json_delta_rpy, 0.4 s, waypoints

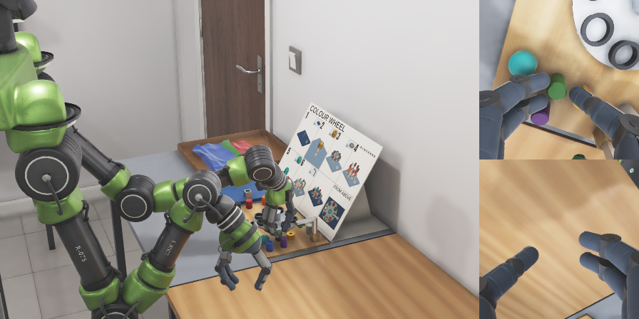R 446 -325 142, 9 1 -100, -77 64 -7, 40, tips 0 -29 145, 12 27 146, -12 28 147. L 681 17 42, 0 0 -100, 94 35 0, 19, tips 0 19 146, 12 -17 147, -12 -18 147. Base. Camera 15 -1468 972, 32 86 -40, 93 -36 -2

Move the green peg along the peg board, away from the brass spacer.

{"right": {"position": {"x": -0.1, "y": 0.0, "z": 0.1}, "thumb": {"thumb_x": 0.0, "thumb_y": 0.3, "thumb_z": 0.0}, "index": {"index_x": 0.0, "index_y": -0.6, "index_z": -0.1}, "middle": {"middle_x": 0.0, "middle_y": -0.4, "middle_z": -0.1}}, "left": {"position": {"x": 0.1, "y": -0.2, "z": -3.6}, "rotation": {"roll": 0.0, "pitch": -0.1, "yaw": 0.0}, "thumb": {"thumb_x": 0.0, "thumb_y": 0.1, "thumb_z": 0.0}, "index": {"index_x": 0.0, "index_y": -0.1, "index_z": 0.0}, "middle": {"middle_x": 0.0, "middle_y": -0.1, "middle_z": -0.1}}, "base": {"forward": 0.0, "left": 0.1, "turn_left": 0.0}}
